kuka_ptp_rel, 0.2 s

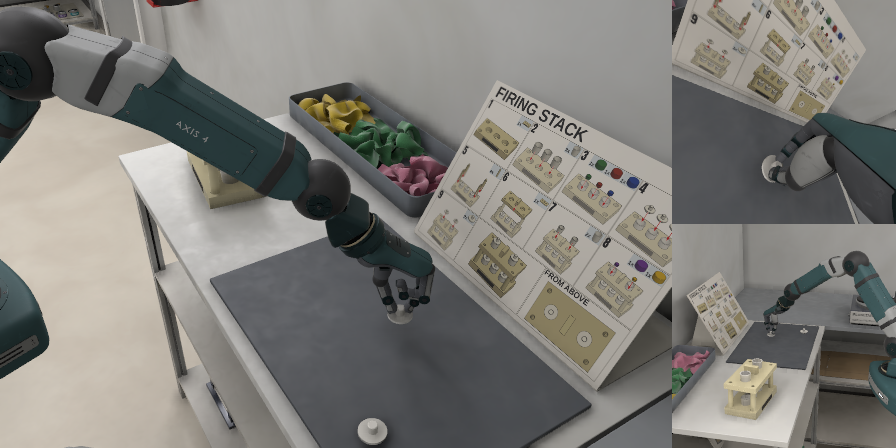R joints 50 32 92 18 0, 479 -484 60, 0 0 -100, 64 -77 0, 1, tips 15 34 124, 16 57 125, 7 43 70. Torso joints 490. Base. Camera -92 -845 688, 62 52 -59, 65 -76 0

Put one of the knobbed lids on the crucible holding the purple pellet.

PTP_REL {A1 -3.56, A2 -4.62, A3 5.27, A4 -0.83, A5 0.31}
GRIP(0.3)
